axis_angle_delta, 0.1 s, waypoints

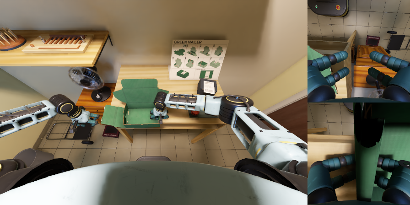R 416 -39 856, 0 -1 -100, -4 100 -1, 7, tips 19 -8 109, 19 16 108, -19 15 109, -19 -8 109. L 343 379 935, 1 -3 -100, -3 100 -3, 36, tips 19 26 110, 19 -26 111, -19 -26 111, -19 26 111. Base. Head 0 58. Camera 122 2 1523, 53 0 -85, 0 -100 0

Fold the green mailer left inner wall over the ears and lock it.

right position: 0.0 0.1 -0.5; rotation: -0.86 0.39 -0.33 0.3; gripper: 0.6; thumb: 0.0 0.0 0.0; index: 0.0 0.0 0.0; middle: 0.0 -0.2 -0.1; ring: 0.0 0.1 -0.1
left position: 0.0 1.4 -2.3; rotation: -0.91 -0.41 0.10 0.5; gripper: 3.6; thumb: 0.0 0.0 0.0; index: 0.0 0.0 0.0; middle: 0.0 0.0 0.0; ring: 0.0 0.0 0.0
base: -0.1 0.0 0.0
head: 0.0 -0.2
